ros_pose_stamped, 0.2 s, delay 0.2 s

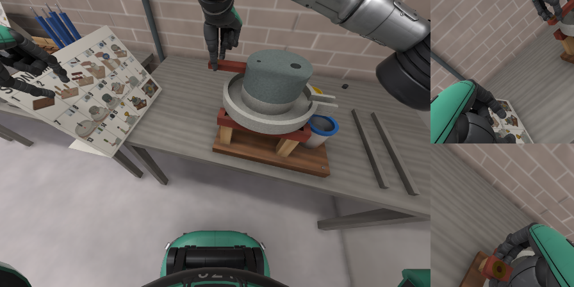R 594 -4 266, -2 -1 -100, 97 -25 -1, 22, tips 14 26 124, 23 63 126, 6 63 125, -10 43 56, -22 42 51. L 448 330 292, 24 -11 -97, -88 41 -26, 13, tips 15 -27 124, 15 -68 125, 7 -43 74, -10 -40 66, -22 -39 59. Base. Head 0 42. Camera 182 0 467, 56 0 -83, 0 -100 0
right_pose: {position: {x: 0.5940, y: -0.0041, z: 0.2662}, orientation: {x: -0.791, y: -0.612, z: 0.008, w: 0.003}}
right_gripper: {position: 0.0222}
right_thumb: {thumb_x: 0.0143, thumb_y: 0.0262, thumb_z: 0.1243}
right_index: {index_x: 0.0234, index_y: 0.0635, index_z: 0.1257}
right_middle: {middle_x: 0.0056, middle_y: 0.0634, middle_z: 0.1248}
right_ring: {ring_x: -0.0101, ring_y: 0.0426, ring_z: 0.0556}
right_little: {little_x: -0.0219, little_y: 0.0419, little_z: 0.0509}
left_pose: {position: {x: 0.4479, y: 0.3295, z: 0.2920}, orientation: {x: -0.533, y: 0.836, z: -0.110, w: 0.071}}
left_gripper: {position: 0.0134}
left_thumb: {thumb_x: 0.0150, thumb_y: -0.0269, thumb_z: 0.1238}
left_index: {index_x: 0.0149, index_y: -0.0675, index_z: 0.1255}
left_middle: {middle_x: 0.0066, middle_y: -0.0431, middle_z: 0.0742}
left_ring: {ring_x: -0.0097, ring_y: -0.0401, ring_z: 0.0658}
left_little: {little_x: -0.0217, little_y: -0.0386, little_z: 0.0592}
base: {forward: 0.0000, left: 0.0000, turn_left: 0.000}
head: {pan: -0.001, tilt: 0.734}

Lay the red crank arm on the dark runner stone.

right_pose: {position: {x: 0.5911, y: -0.0150, z: 0.2663}, orientation: {x: -0.790, y: -0.613, z: 0.009, w: 0.003}}
right_gripper: {position: 0.0077}
right_thumb: {thumb_x: 0.0147, thumb_y: 0.0522, thumb_z: 0.1153}
right_index: {index_x: 0.0223, index_y: 0.0508, index_z: 0.1217}
right_middle: {middle_x: 0.0051, middle_y: 0.0498, middle_z: 0.1184}
right_ring: {ring_x: -0.0103, ring_y: 0.0428, ring_z: 0.0552}
right_little: {little_x: -0.0211, little_y: 0.0411, little_z: 0.0515}
left_pose: {position: {x: 0.4480, y: 0.3294, z: 0.2919}, orientation: {x: -0.533, y: 0.836, z: -0.110, w: 0.071}}
left_gripper: {position: 0.0135}
left_thumb: {thumb_x: 0.0150, thumb_y: -0.0267, thumb_z: 0.1239}
left_index: {index_x: 0.0148, index_y: -0.0672, index_z: 0.1257}
left_middle: {middle_x: 0.0066, middle_y: -0.0432, middle_z: 0.0745}
left_ring: {ring_x: -0.0097, ring_y: -0.0400, ring_z: 0.0658}
left_little: {little_x: -0.0213, little_y: -0.0388, little_z: 0.0586}
base: {forward: 0.0000, left: -0.0001, turn_left: 0.000}
head: {pan: 0.002, tilt: 0.734}
